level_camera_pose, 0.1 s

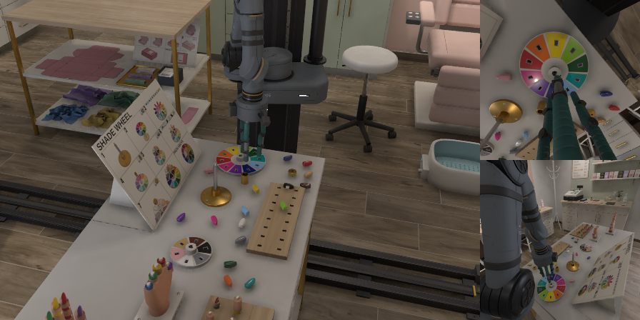R 41 930 1393, -2 100 -5, 34 5 94, 48. Base. Camera 985, 1 57 82, 100 -1 0
R510733598498600495534505594048 B500500500

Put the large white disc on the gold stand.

R504734604500600500554500584048
